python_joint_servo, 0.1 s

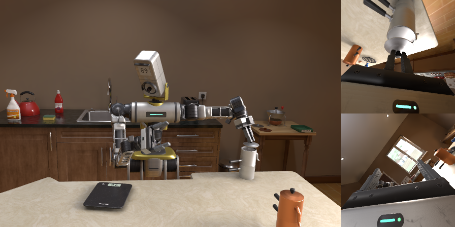R joints 33 -3 -8 95 -86 48 -15, 541 9 291, 38 82 43, 76 0 -66, 100. L joints 114 93 -90 119 -107 96 -122, 386 475 212, 41 30 -86, -60 80 0, 16. Torso joints 441. Base. Camera 1779 -145 661, -97 13 -22, 13 99 4
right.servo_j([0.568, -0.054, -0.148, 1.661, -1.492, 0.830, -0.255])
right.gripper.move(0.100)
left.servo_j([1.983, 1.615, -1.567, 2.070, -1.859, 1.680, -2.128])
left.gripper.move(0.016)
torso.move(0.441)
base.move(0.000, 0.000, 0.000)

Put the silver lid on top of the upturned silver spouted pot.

right.servo_j([0.568, -0.055, -0.148, 1.660, -1.492, 0.830, -0.255])
left.servo_j([1.958, 1.643, -1.579, 2.120, -1.870, 1.657, -2.097])
left.gripper.move(0.001)
